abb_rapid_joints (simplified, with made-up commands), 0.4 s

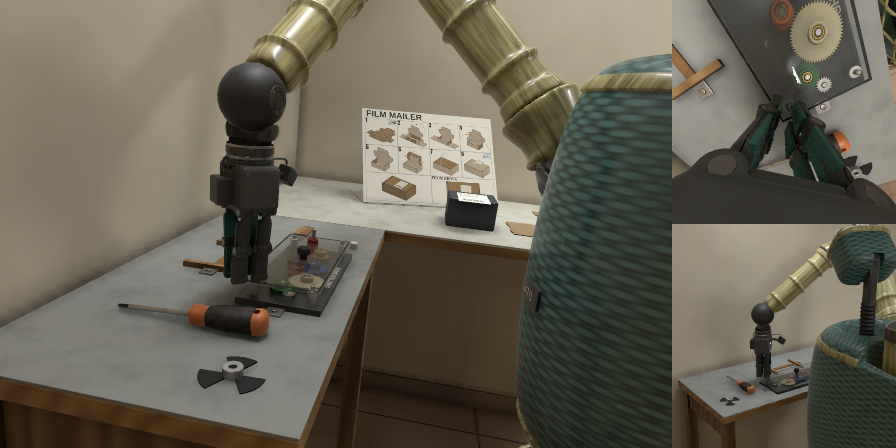R joints 142 22 41 124 -54 -52 27, 573 -56 51, 0 -1 -100, -63 78 -1, 15. Torso joints 449. Base. Camera 405 589 293, 7 -97 -25, -99 -9 9
MoveAbsJ [142.3,22.1,40.7,123.7,-53.7,-51.5,27.5], v10, fine, tool0;
g_MoveTo 14.9;
Set_torso [449.3];
Set_base [0.0,0.0,0.0];

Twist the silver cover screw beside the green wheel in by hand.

MoveAbsJ [135.5,28.0,49.7,124.8,-61.6,-59.2,-18.3], v100, fine, tool0;
